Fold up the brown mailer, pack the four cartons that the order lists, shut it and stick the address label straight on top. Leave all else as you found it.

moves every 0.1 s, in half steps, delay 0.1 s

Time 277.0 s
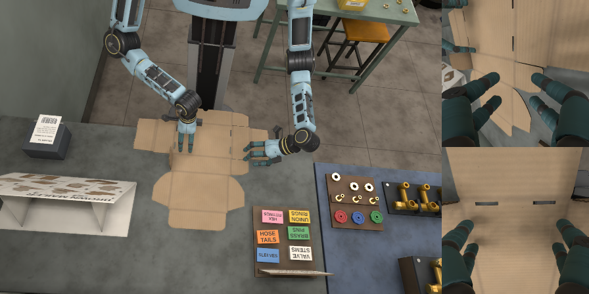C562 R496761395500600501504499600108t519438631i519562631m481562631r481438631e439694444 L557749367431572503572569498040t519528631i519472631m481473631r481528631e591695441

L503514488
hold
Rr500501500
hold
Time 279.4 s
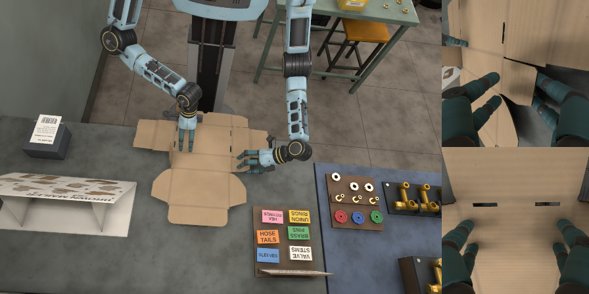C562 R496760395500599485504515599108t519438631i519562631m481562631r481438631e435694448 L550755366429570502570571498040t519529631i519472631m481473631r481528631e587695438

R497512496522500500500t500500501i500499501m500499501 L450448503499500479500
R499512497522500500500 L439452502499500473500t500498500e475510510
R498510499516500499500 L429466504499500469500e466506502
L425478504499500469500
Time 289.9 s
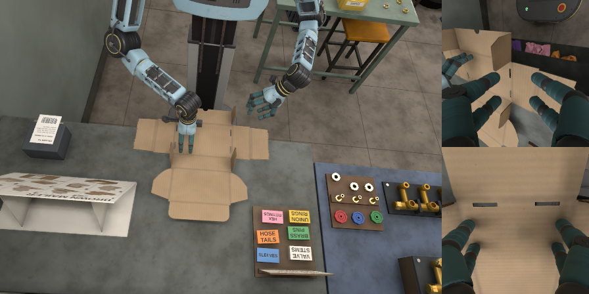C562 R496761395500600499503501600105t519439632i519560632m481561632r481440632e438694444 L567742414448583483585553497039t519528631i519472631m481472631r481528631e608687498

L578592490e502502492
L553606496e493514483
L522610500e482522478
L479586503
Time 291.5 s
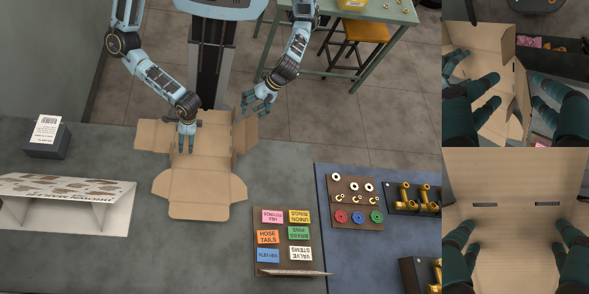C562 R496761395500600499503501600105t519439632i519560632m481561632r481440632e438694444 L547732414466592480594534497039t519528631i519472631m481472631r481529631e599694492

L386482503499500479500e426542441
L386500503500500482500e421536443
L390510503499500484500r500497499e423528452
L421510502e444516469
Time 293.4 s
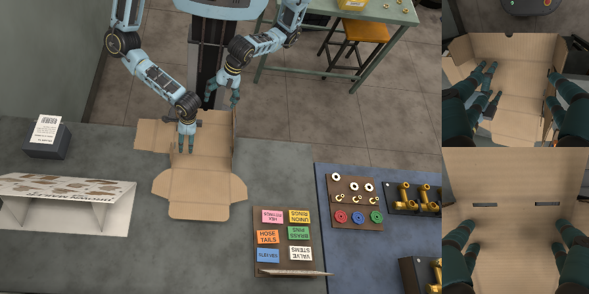C562 R496761395501600499503500600105t519439632i519560632m481560632r481440632e438694444 L524728422480596480598518487103t519561632i519442632m481442632r481567629e586701483

R497516501 L502510523492564479500r500503500
L502520514491566476500r500492504
R497518501 L503524508491568476500r500490505e528498460
L502526505491568476500
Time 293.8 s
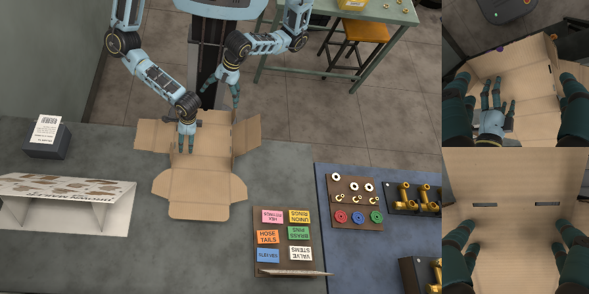C562 R496761395501600499503501600105t519439632i519561631m481561632r481440632e438694444 L525731425487597481584501446112t519566631i519434631m481434631r481568630e592700476

R496520503 L503526504491568478500
L503528504491568478500
L503528504491566478500
L503530504490566475500
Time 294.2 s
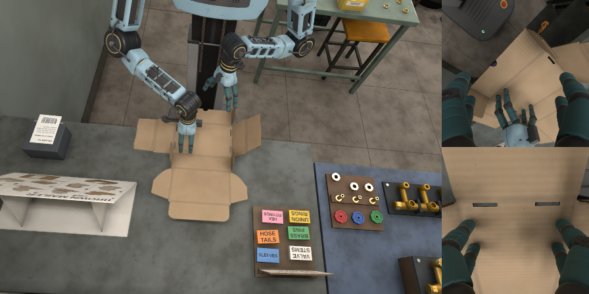C562 R496761395501600499503501600105t519439632i519561631m481561632r481440632e438694444 L525735426491598480560489421112t519566631i519434631m481434631r481566631e597699469

L503530504488566474500
L503534504485566475500
L500536504481564475500
L500542504471556477500
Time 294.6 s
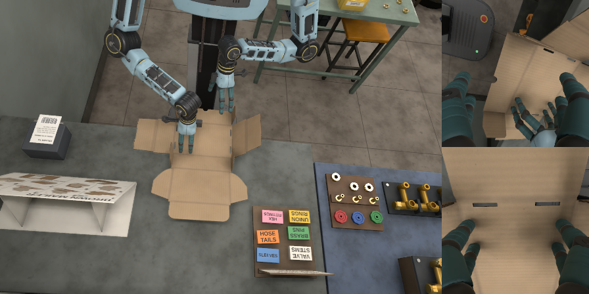C562 R496761395501600499503501600105t519439632i519561631m481561632r481440632e438694444 L526741427498596471518472406112t519566631i519434631m481434631r481566631e600698462

L498548504465546481500
L496550503458530487500
L495548502457518493500
L493544501455508496500
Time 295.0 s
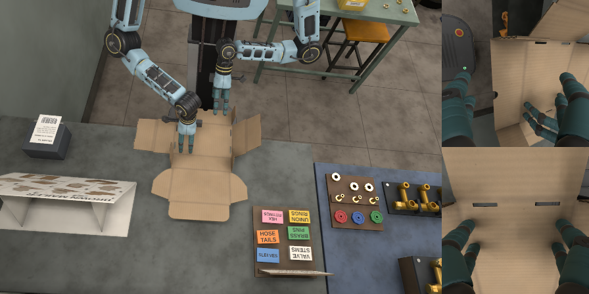C562 R496761395501600499503501600105t519439632i519561631m481561632r481440632e438694444 L525749427499588452500452412112t519566631i519434631m481434631r481566631e602697462

L493546497456504499500
L493552488462502502500
L493560477470502503500
L496562463
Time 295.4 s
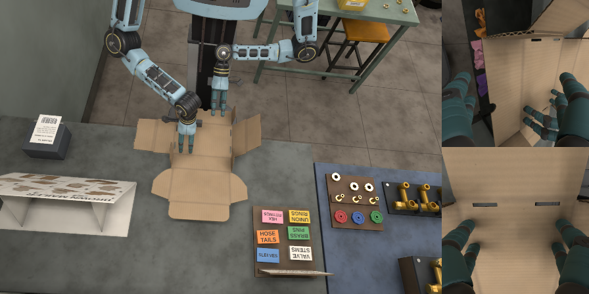C562 R496761395501600499503501600105t519439632i519560631m481561632r481440632e438694444 L524758424498573432498432427112t519566631i519434631m481434631r481566631e599698464

L497556454
L498526453504500500500
L499492455513500500500
L499466460527500499500
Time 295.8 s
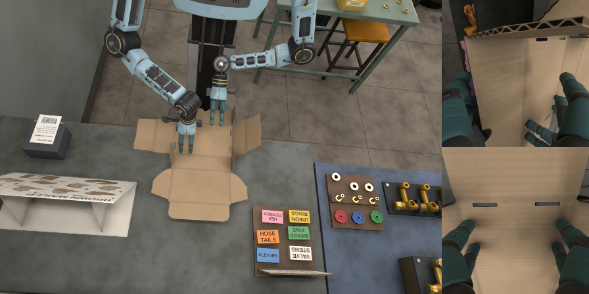C562 R496761395501600499503501600105t519439632i519560631m481561632r481440632e438694444 L524763417498574432498432426112t519566631i519434631m481434631r481566631e597699461

L499456464536500499500
L498462462547500498500
L497474461556500498500i500504502
L495484460561500498500i500505502m500504502
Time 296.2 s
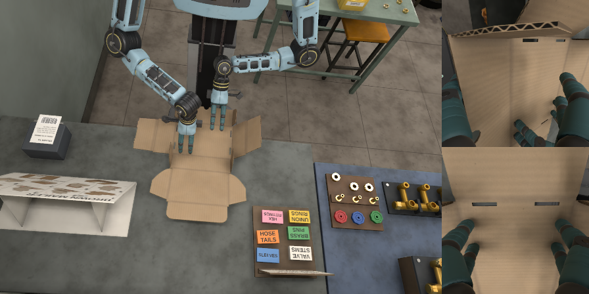C562 R496761395501600500505500600105t519438631i519560632m481560632r481439631e439694444 L524757413499588453498453412112t519566631i519430630m481430629r481566631e598697455

L495492460563500499500i500506502m500506503
L496498458564500500500i500507502m500507503
L496504458564500500500i500508503m500508504e452496446
L496508458564498500500m500509504e443496447
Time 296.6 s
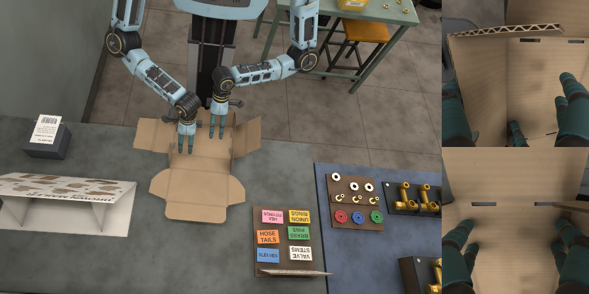C562 R496761395501600500505500600105t519438631i519559632m481559632r481439631e439694444 L524757408499599488497488401112t519566631i519432630m481430629r481566631e593696446

L497512461561498498500i500507503m500510504
L497514470547498498500
L496516480531500499500i500507503m500511505
L498514490516500499500
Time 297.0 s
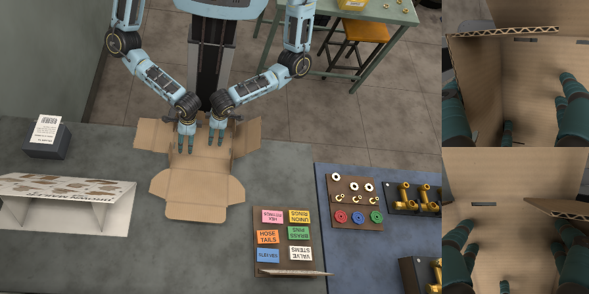C562 R496761395501600500505500600105t519438631i519560632m481559632r481439631e439694444 L524758404500598518497518402112t519566631i519434631m481432630r481566631e585695438

Lm500510504
hold
hold
R498484504t499504501i500496501m500497501r500506501 Lt499501500m500509503
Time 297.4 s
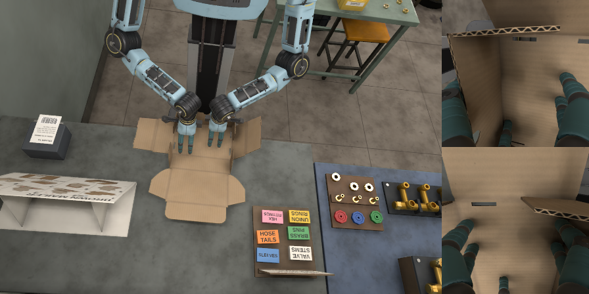C562 R496761395501600500505500600105t519438631i519560632m481559632r481439631e439694444 L524758404500598521496521402112t519566631i519436632m481435631r481566631e584695437

R498448504t499513503i500482503m500482503r500521503 Li500503502m500508503
R499414502t500525503i500465501m500465501r500539501 Lr500500499
R498396499500502500500t500531500i500454495m500454495r500547495 Li500502501m500505502
R493400492500522500500t500494497i500509497m500511497r500491497 Lt500499500i500502501
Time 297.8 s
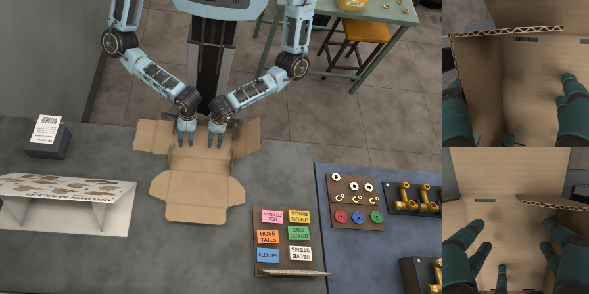C562 R496750395501600500505500600050t519462634i519529634m481529634r481472633e436692443 L523758403500598520497520402112t518567631i519436632m481437632r481567630e584695437

R484410482498544499500t500495497i500513497m500514497r500488498e497496496 Li500502500m500503501r500498500
R477432469496568498500t500505498i500504499m500505498r500496499 Lt500498500i500501500
R473456463495584496500t500508499m500494498r500504499 Lm500502501r500498501
R471476459494594495500t500510499i500490499m500490499r500505499 Li500501500m500502501
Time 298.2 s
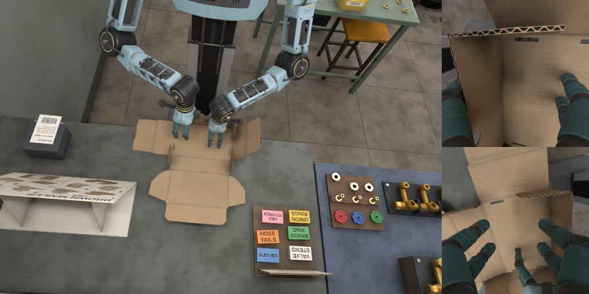C562 R492737390502600497544502590051t518464631i519532632m481534631r481467632e436692443 L523758403500598520497520402112t518567630i519436632m481436632r481566630e584695438

R471486459494596495500r500505499 Li500500501m500502501
R471492459493596497500t500505500m500495500 Lt500497501i500499500m500502501
R471494459494596495500i500498500m500498500r500502500 Lr500498501
R471494459494596495500t500512497i500482495m500482495r500517496 Lm500502501
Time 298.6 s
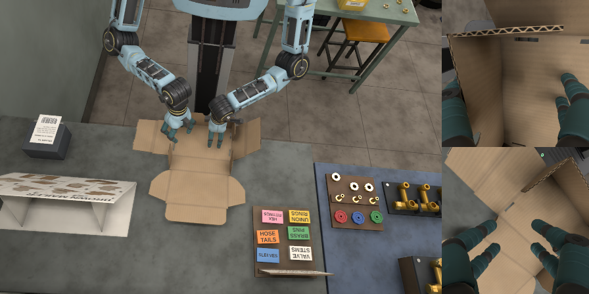C562 R487735382502600492585502552041t519470631i519527631m481528631r481471631e438694445 L523758403500598520497520402112t518567630i519433631m481435631r481566631e584695438

R471496459494594495500t500503500i500499500m500499500r500501500e531512510
R474508466495586497500i500504501 Lr500498501
R483512476496556498500 Lt500497501
R492510489497528501500 Li500502501
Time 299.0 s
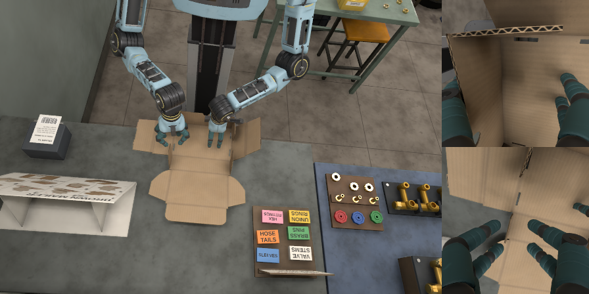C562 R483736377501599490599501512037t519473631i519526631m481526631r481473631e442696446 L523758403500598520497520402112t518566630i519433631m481434631r481566631e584695438

Rt500499500 Lt500498502
Lt500498502i500503501r500498502
hold
R500500500500500500500 L500500500500500500500m500502502
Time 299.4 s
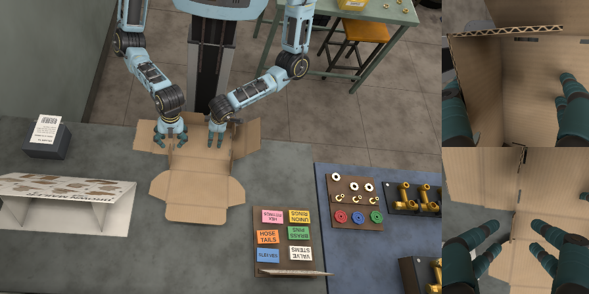C562 R483737377500599489600501508040t519472631i519528631m481528631r481472631e443696446 L523758403500598519497519402112t518566632i519434631m481434631r481566632e584695438

Lr500498501
Lt500498500m500503501r500498500
Li500500499
Li500499500
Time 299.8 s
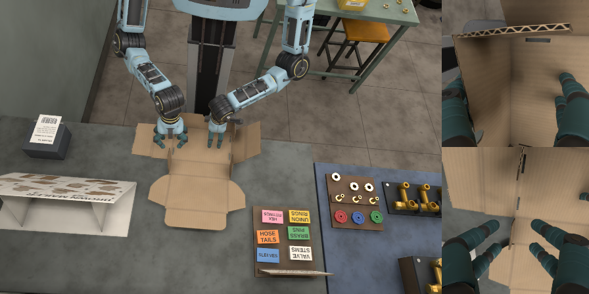C562 R483737376500599489600501508040t519472631i519528631m481528631r481472631e443696446 L523758403500598519497519402112t518565631i519436631m481435632r481566631e584695438

hold
Lt500499500i500499500
R497530496498512499500
R494572490498526499500 Lm500501500
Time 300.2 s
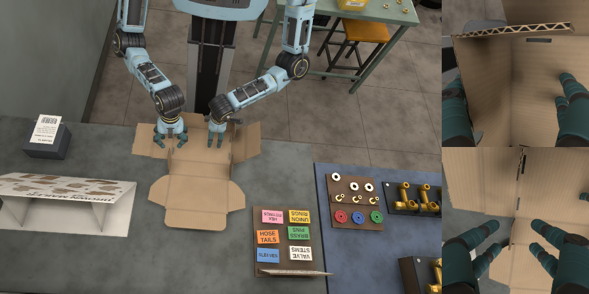C562 R483738376500599489600501507040t519472631i519528631m481528631r481472631e443696447 L523758403500598519497519402112t518565631i519434631m481436632r481566631e584695438

R493578492498528499500 Lt500500501m500499500
R495552496
R499520502498508499500
hold
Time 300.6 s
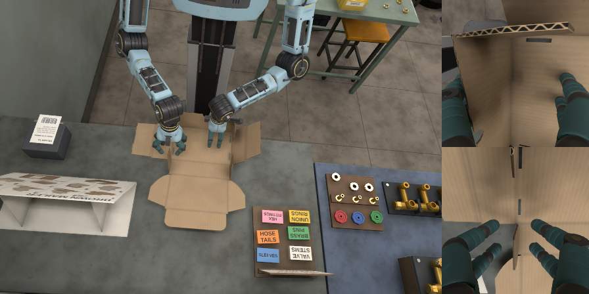C562 R482748375499599488600500494040t519472631i519528631m481528631r481472631e445697448 L523758403500598519497519402112t518566632i519434631m481434631r481566631e584695438

R499500502 Lm500501500
Lt501499499r500498500
Rm500490500r500509501
Rm500486497r500513498
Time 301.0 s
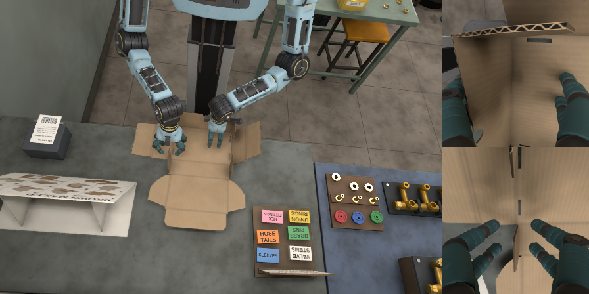C562 R481748375499599488600500494040t519472631i519528631m481526631r481474631e445697448 L523758403500598519497519402112t519566631i519434631m481434631r481565631e584695438

Rm500486497r500514497
Rm500486496r500514496
Rm500488497r500512497 Lt499500501r500499501
Rm500489497r500511497
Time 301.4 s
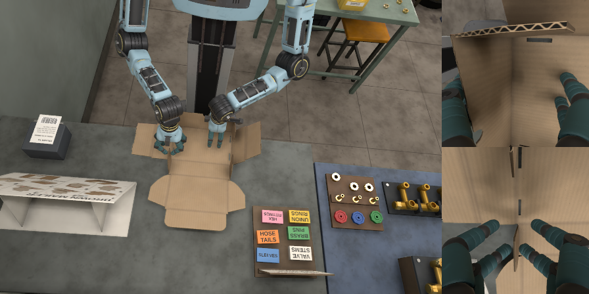C562 R481748375499599488600500494040t519472631i519528631m481509628r481490628e445697448 L523758403500598519497519402112t519566631i519434631m481434631r481566631e584695438

Rm500489497r500511497 Lr500499501
Rm500489496r500511496
Rm500489495r500511495
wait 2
R503496512
R505492522
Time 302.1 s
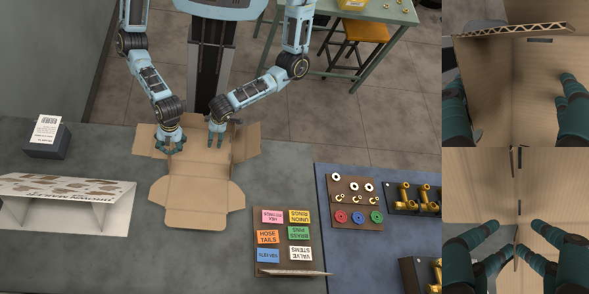C562 R482748375499599488600500494040t519472631i519528631m481507628r481492628e445697448 L523758403500598519497519402112t518566631i519434631m481434631r481566631e584695438

R505490531
R505490536
R505494536
R505496536
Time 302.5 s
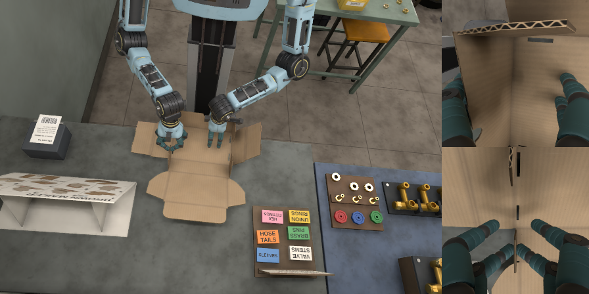C562 R482746379499599488600500494040t519472631i519528631m481507628r481492628e443698452 L523758403500598519496519402112t518566631i519434631m481433631r481565631e585695438

R505498536
R505500536
R505502536 Lr500501500
R506504534 Lt501500499m500503501r500502499
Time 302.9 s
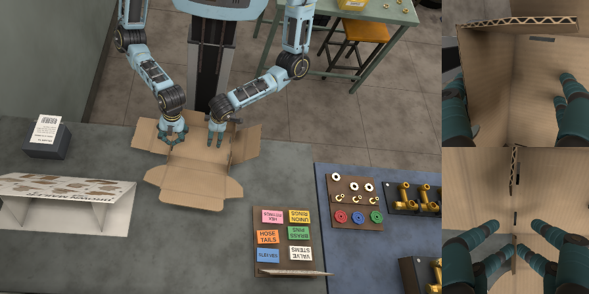C562 R483747386499599488600500494040t519472631i519528631m481507628r481492628e442699456 L523757403499598519496519402112t518566631i519434631m481432630r481563632e585695438

R506506534 Lr500503499
R506510534 Lr500504499
R504512533 Lm500504502r500504498
R504514533 Lr500504498
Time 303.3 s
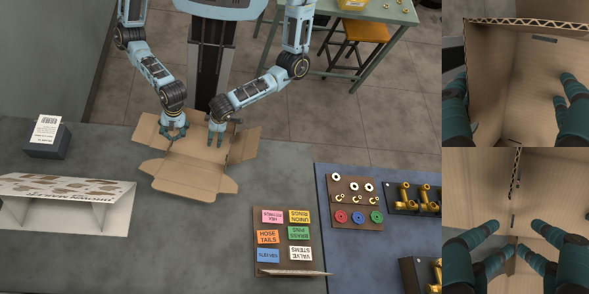C562 R484749391499599488600500494040t519472631i519528631m481507628r481492628e441700460 L523758403500598519496519402112t519566630i519434631m481433630r481565632e585695438

R504518533 Lt500500501r500504498
R504520529 Lm500505502
R503516521 Lt499500501r500501500
Lm500506503r500499501
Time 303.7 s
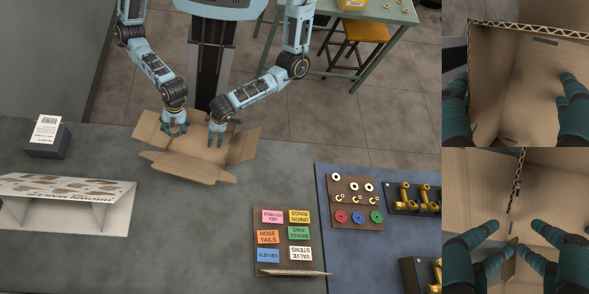C562 R484751395499599488600500494040t519472631i519528631m481507628r481492628e440700464 L523758403500598520496520402112t519566631i519434631m481432630r481568630e585695438

Lm500506503
Lm500507503
Lt500500499m500508503r500499500
Lm500508503
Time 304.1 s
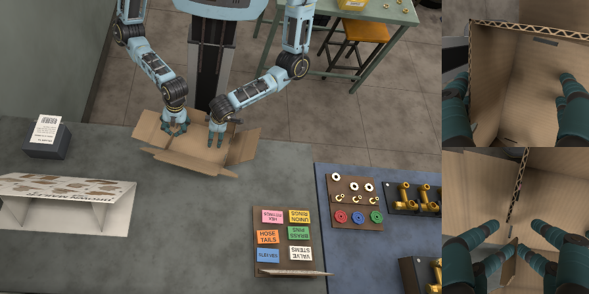C562 R484752396499599488600500494040t519472631i519528631m481507628r481492628e439700464 L523758403500598520496520402112t518566631i519434631m481432631r481567631e585695438

L500504500m500508503
L500508500
L500510500
hold
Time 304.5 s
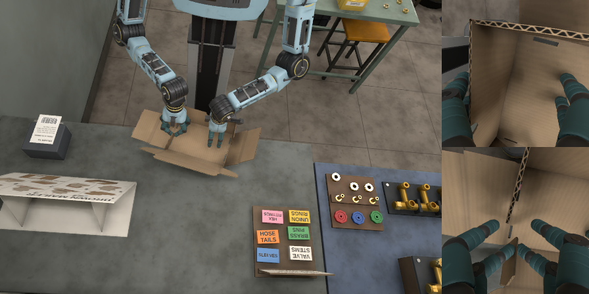C562 R484752396499599488600500494040t519472631i519528631m481507628r481492628e439700464 L523758403500598520496520402112t518566631i519434631m481433631r481566631e585695438

hold
Lt501500501m500508503
hold
hold
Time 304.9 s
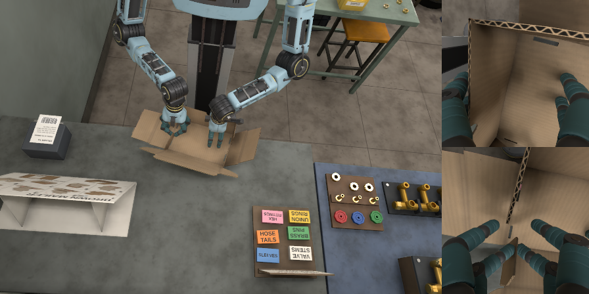C562 R484752396499599488600500494040t519472631i519528631m481507628r481492628e439700464 L523758403500598520496520402112t519566631i519434631m481434631r481566631e585695438

R501502503 L497508501503496499500t500494500i500506500m500505502r500493500
R498502504 L497508501505494498500t500488500i500512500m500502501r500487500
R497502505500502500500 L495506502505494498500i500511500m500501501r500488500
R496502505 L496506505505494498500t500486501i500510500m500502501r500489500
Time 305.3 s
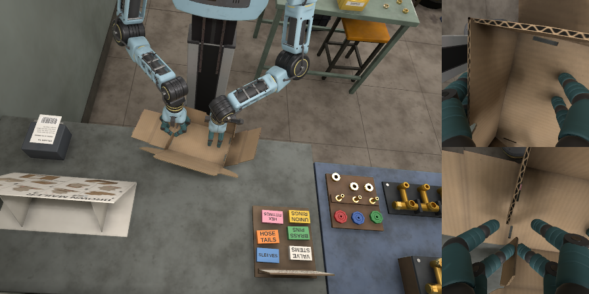C562 R484752396499599487600500494040t519472631i519528631m481507628r481492628e439700465 L523758403499598521497521402100t519560630i519444632m481431630r481556631e584695437

R496500505 L494506504507494499500t500490503i500512503m500521506r500487503
R496500505 L494506504508492497500t500480504i500529502m500540507r500471502
R496500503501502498500 L494506504510492498500t500471502i500542496m500555502r500458496
R495498502 Lt500473501i500535495m500546499r500465495
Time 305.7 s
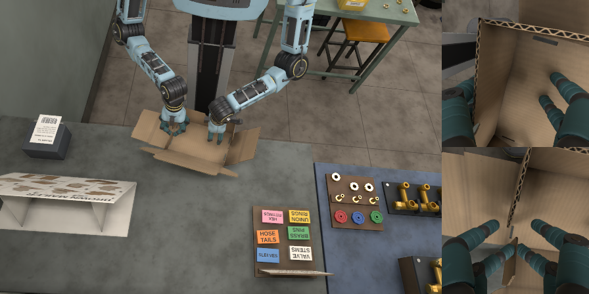C562 R483752396499599487600500492040t519472631i519528631m481507628r481492628e439700465 L522758403499597524501524403044t519537634i519477633m481467636r481522632e582695437

R495498502 L497508505509494500500t500473493i500530486m500538486r500470486
R496498500502502501500 L496506503507494499500t500468489i500527486m500534483r500474487
R495494496 L496502500506494501500t500480494i500511495m500517491r500489496
R494490490500504500500 L496498500t500490499i500497504m500507497r500503504
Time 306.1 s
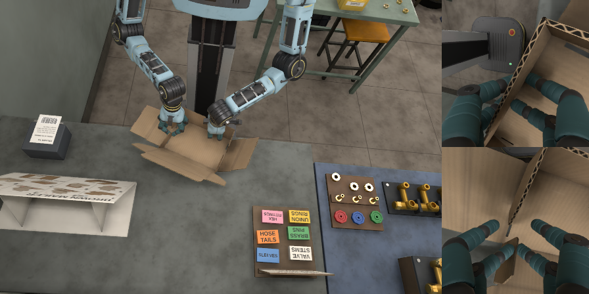C562 R482751396499599488600500491040t519472631i519528631m481507629r481491628e438700465 L522759404499596528503528404003t519517629i519498624m481484630r481499623e581695437

R493488486500504500500 Lt500495499i500494504m500504498r500509505
R493486483500504500500 Lt500497500i500493503m500503499r500510505
R492488480500504500500 Lt500499500i500494502m500502499r500509503
R491488478500506500500 Lt500500501i500493503m500502500r500507503
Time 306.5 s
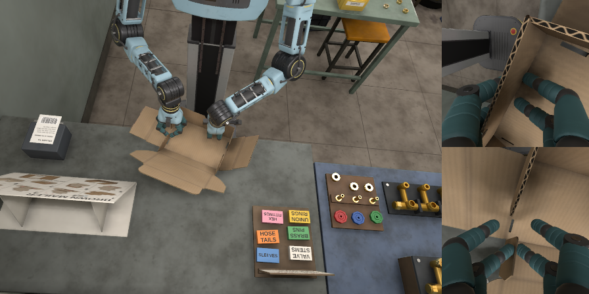C562 R480749393498599488599500488040t519472631i519528631m481507628r481491628e439700463 L521759404498596528503528404009t519516630i519491628m481480631r481508628e581695437

R491490478 Lm500501500r500505502
R492492480500504500500 Li500495502r500504502
R495494482 Lt500501500m500500499r500503501
R496496485
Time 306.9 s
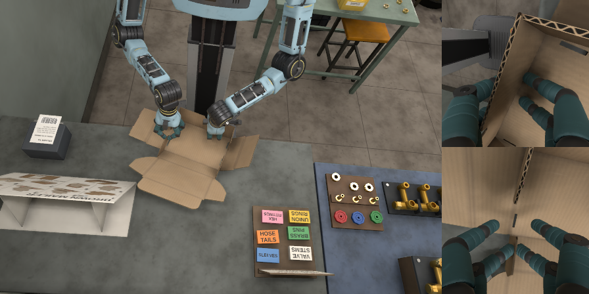C562 R479748389498599488599500486040t519472631i519528631m481506628r481492628e439700460 L521759404498596528504528404016t519517631i519485630m481479631r481514630e581695437

Li500498500r500502500
Lm500500501
hold
Lr500501500
hold
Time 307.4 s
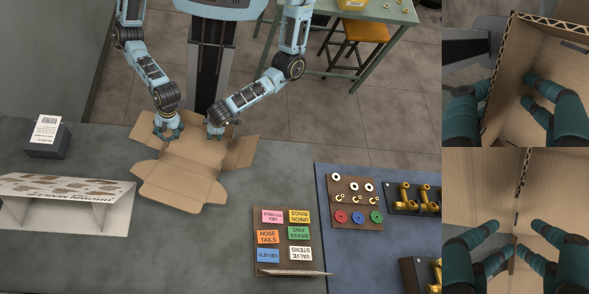C562 R478748388498599488599500486040t519472631i519528631m481506628r481492628e439699459 L521759404498596528504528404019t519518631i519483630m481478631r481516630e581695437

Lm500501499
Li500499500
hold
L502498501
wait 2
R502500501 L501498507t500495499i500509497m500512497r500491497
R504500500500498500500 L499500511502502501500t500487495i500522490m500527489r500478490
R507498499498494499500 L499500517503504499500t500479490i500533481m500537479r500468481
